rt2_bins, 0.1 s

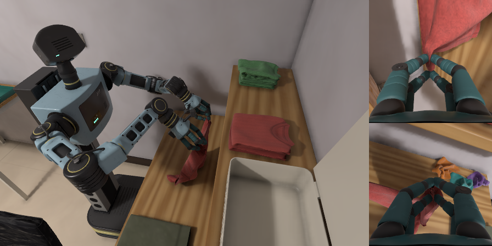R 603 -115 314, 74 -6 -67, 10 -97 20, 0, tips 18 1 130, 19 10 131, -19 13 130, -19 -2 130. L 610 120 254, 70 -6 -71, -70 9 -71, 0, tips 18 6 132, 19 -10 133, -19 -7 132, -19 4 133. Base. Camera 658 -659 921, -15 72 -67, 99 16 -5

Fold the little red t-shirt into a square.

0 129 129 138 126 123 130 254 128 128 128 128 128 128 128 128 128 128 128 128 129 129 137 128 124 128 255 128 128 128 128 128 128 128 128 128 128 128 128 128 128 128
